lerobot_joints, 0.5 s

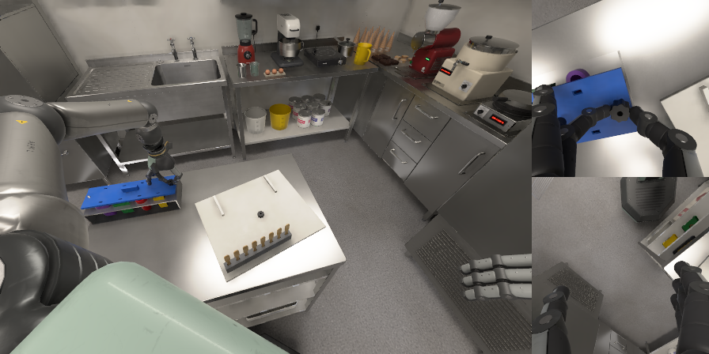R joints -17 129 29 136 -65 30 68, 378 -304 367, 0 0 -100, 0 100 0, 126, tips 0 -75 145, 23 74 147, 0 74 147, -23 74 147. L joints 97 67 -128 67 -63 13 -161, 474 630 111, -2 3 -100, 30 -95 -3, 20, tips 0 19 144, 23 -87 142, 0 -18 146, -23 -78 145. Torso joints 926. Base. Head 25 47. Camera 126 36 752, 61 29 -74, 43 -90 0
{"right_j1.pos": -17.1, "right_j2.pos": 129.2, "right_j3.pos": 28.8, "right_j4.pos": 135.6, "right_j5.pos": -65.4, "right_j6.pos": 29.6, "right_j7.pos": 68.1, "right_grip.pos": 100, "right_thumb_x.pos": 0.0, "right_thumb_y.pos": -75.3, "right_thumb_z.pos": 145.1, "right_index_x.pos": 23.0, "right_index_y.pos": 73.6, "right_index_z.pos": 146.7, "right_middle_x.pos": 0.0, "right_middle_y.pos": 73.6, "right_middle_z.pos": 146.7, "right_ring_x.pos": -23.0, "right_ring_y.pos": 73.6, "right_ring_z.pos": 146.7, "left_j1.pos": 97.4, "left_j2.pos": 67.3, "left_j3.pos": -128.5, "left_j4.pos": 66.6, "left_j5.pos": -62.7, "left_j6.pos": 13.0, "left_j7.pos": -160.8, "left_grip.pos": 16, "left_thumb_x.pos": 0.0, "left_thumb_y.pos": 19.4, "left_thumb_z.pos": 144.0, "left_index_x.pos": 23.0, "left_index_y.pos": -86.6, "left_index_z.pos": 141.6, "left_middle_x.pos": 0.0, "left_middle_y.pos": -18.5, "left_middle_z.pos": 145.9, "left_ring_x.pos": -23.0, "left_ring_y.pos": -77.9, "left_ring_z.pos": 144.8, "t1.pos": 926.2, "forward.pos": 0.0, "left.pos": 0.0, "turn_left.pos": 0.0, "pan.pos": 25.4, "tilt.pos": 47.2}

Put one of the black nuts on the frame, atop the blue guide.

{"right_j1.pos": -17.1, "right_j2.pos": 129.2, "right_j3.pos": 28.9, "right_j4.pos": 135.6, "right_j5.pos": -65.4, "right_j6.pos": 29.6, "right_j7.pos": 68.2, "right_grip.pos": 100, "right_thumb_x.pos": 0.0, "right_thumb_y.pos": -75.3, "right_thumb_z.pos": 145.1, "right_index_x.pos": 23.0, "right_index_y.pos": 73.6, "right_index_z.pos": 146.8, "right_middle_x.pos": 0.0, "right_middle_y.pos": 73.6, "right_middle_z.pos": 146.8, "right_ring_x.pos": -23.0, "right_ring_y.pos": 73.6, "right_ring_z.pos": 146.8, "left_j1.pos": 96.5, "left_j2.pos": 67.5, "left_j3.pos": -127.4, "left_j4.pos": 65.6, "left_j5.pos": -62.7, "left_j6.pos": 14.0, "left_j7.pos": -157.1, "left_grip.pos": 17, "left_thumb_x.pos": 0.0, "left_thumb_y.pos": 20.5, "left_thumb_z.pos": 144.1, "left_index_x.pos": 23.0, "left_index_y.pos": -87.9, "left_index_z.pos": 140.7, "left_middle_x.pos": 0.0, "left_middle_y.pos": -19.4, "left_middle_z.pos": 145.9, "left_ring_x.pos": -23.0, "left_ring_y.pos": -78.3, "left_ring_z.pos": 144.7, "t1.pos": 926.2, "forward.pos": 0.0, "left.pos": 0.0, "turn_left.pos": 0.0, "pan.pos": 25.3, "tilt.pos": 47.2}
